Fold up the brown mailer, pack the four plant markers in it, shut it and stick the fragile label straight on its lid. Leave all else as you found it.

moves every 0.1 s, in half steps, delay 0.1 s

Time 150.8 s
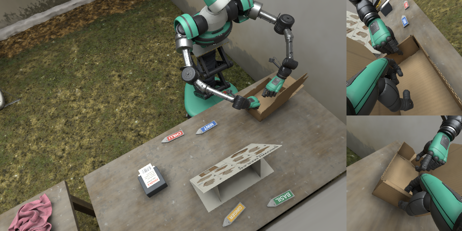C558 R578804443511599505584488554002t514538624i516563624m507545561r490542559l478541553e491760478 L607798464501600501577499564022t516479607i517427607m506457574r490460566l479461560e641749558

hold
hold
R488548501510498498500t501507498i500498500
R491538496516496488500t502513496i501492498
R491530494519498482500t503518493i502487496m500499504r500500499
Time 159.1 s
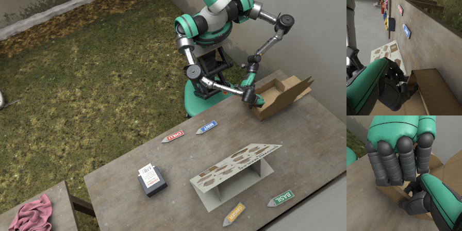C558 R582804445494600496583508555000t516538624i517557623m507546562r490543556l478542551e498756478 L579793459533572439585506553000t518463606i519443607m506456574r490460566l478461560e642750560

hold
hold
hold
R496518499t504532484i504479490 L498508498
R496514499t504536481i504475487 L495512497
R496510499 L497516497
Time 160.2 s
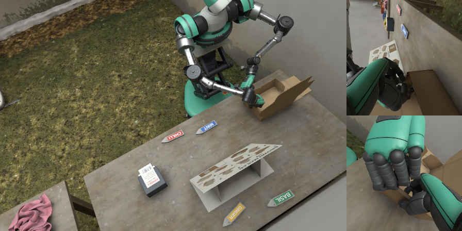C558 R581804445493600496583508555000t516539624i516557623m507546562r490543556l478542551e498756478 L579797458533572439585506553000t518463606i519443607m506456574r490460566l478461560e641752559

hold
hold
hold
L500514500
L500518500i500499502
L500524500i499498502
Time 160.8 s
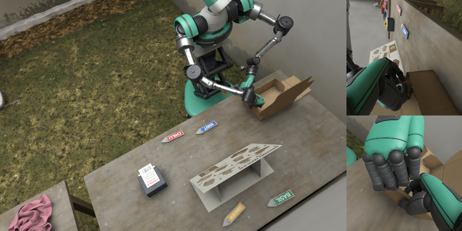C558 R581804445493600496583508555000t515539624i516557623m507546562r490543556l478542551e498756478 L578797458533571438585507553000t518463606i519444607m506456574r490460566l478461560e641753559

L500528502i499498503
L500532502
L502534502i499497504
L502538502
L503540503
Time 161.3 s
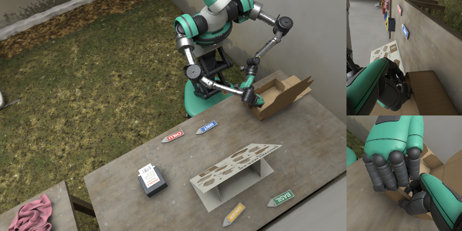C558 R581804445493600496583508555000t515540624i516558623m507546563r490543556l478542551e498756478 L578797457532571437585508553000t518463606i519444606m506456574r490460566l478461560e641754559

Rt504534481i505473485 Li499496505
Li499495505
Li499495506
Li498495506
hold
Li498494506
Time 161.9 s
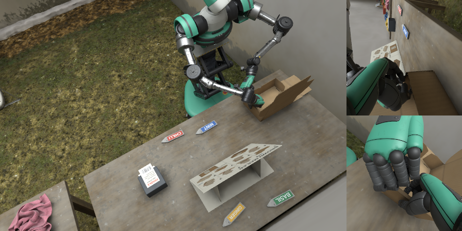C558 R581804445494600496583508555000t515540624i517558623m507546563r490543556l478542551e498756478 L578797458532571437585508553000t518463606i519444606m506456574r490460566l478461560e641754560

Li498494507
hold
hold
hold
Rt504528487i504478489 L502518500t500503500i498490506
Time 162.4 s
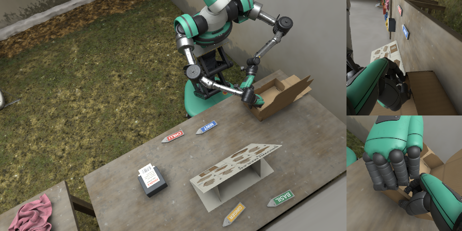C558 R581804445494600496583508555000t515540624i517558623m507546563r490543556l478542551e498756478 L578797458532571437585508553000t518463606i519444607m506456574r490460566l478461560e641754560

R502504500t501511496i501491497 L506498501508500498500t500508502i497483506e503478497
R502502500502506500500t500499500i501500500 L529482510511500504500t499512501i496476504e517460513
R500500502502514498500t500499500i501501500 L560470522517496513500t499514500i496471500
R498500502502520498500t500499500i500502500 L592472540523490520500i499489496
R499494504503520495500t500499500i500502500 L612478547526488525500t499507499i501503496
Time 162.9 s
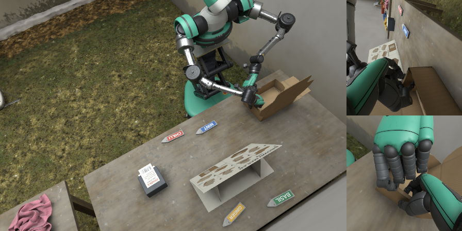C558 R581804445494600497587506550001t515537624i517560624m507546563r490543556l478542551e495757478 L586793461529578445583508555026t517477607i515416611m506456574r490460566l478461560e647745566

R496468501504514491500t500495499i500505500m500500501r500500501l500500501 L624486545526486527500t499503500i501509498
R498440498506506489500t500484499i499513501m500499505r500498503l501498503e476484491 L629488538525484529500
R519432504504504491500t500480500i499519502m500498507r500497504l500499503e500476492 L630490535524482528500
R547448519503506497500t500479500i499521501m500498508r500497505l501498505e530478498 L630492535522482528500
R574490529498506502500t500481500i499520500m500500506r500499506l500499503e559488508 L630494535522482528500
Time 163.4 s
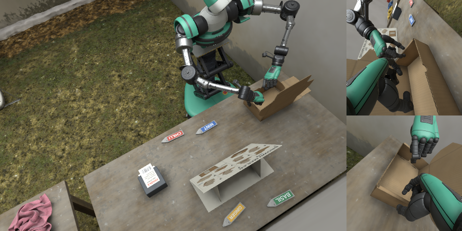C558 R584793446501600501591498542025t515520624i516577625m507544569r490541560l478540554e494754476 L617790472515593466573513567027t516482607i516424608m506456574r490460566l478461560e653740583

R581534534497506507500t500487500l500500502e571500517 L630496535522484528500
R566572529497504507500i500505500m499500502r500501503l500500502e560518522 L628496534522484526500
R539596520i500499500r500500502e540532522 L628500534518484527500
R521598512i500497500m500500501e525536519 L624516537510490527500
R514582507l501500501 L619532540499496525500
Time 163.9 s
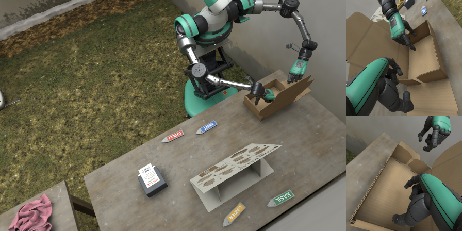C558 R599806453497600500592503538048t515504624i515591625m506543574r490540566l478539558e507758481 L649790480495598483559516579026t516482607i516424608m506456574r490460566l478461560e654742587

R508564507 L608556544486502521500
R503546503l500500501 L595570541478506519500
R496544501 L561584528477506517500
Ri501503501 L528586508483502514500
Ri501504501 L510560498
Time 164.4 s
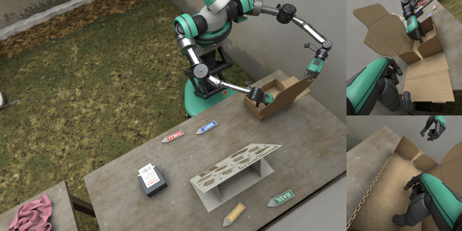C558 R601813454501600500592499538047t515503624i514586625m506544574r490540566l478539559e509760483 L670804489477592470556538573026t516482607i516424608m506456574r490460566l478461560e651754583

R493542497i501506501 L505526495
Rt500502501 L503504495500500500500
Ri501507501 L503504497500500500500
Ri501508501
Ri501508500 L505508497
